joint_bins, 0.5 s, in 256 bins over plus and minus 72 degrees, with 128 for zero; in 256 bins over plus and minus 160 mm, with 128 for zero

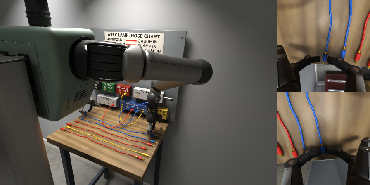R joints 81 48 -111 104 -62 -15 143, 470 -261 29, 4 0 -100, 100 1 4, 16, tips 0 -18 129, 23 100 131, 0 16 130, -23 103 129. L joints 79 47 -109 104 -64 -17 141, 471 251 29, 5 1 -100, -100 7 -5, 15, tips 0 17 129, 23 -102 130, 0 -16 130, -23 -101 131. Torso joints 865. Base. Camera -295 -495 604, 85 37 -37, 41 -91 3

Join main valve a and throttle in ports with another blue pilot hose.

123 124 126 121 133 128 117 32 128 128 128 128 128 128 128 128 128 128 128 128 125 125 124 123 136 126 118 31 128 128 128 128 128 128 128 128 128 128 128 128 128 128 128 128
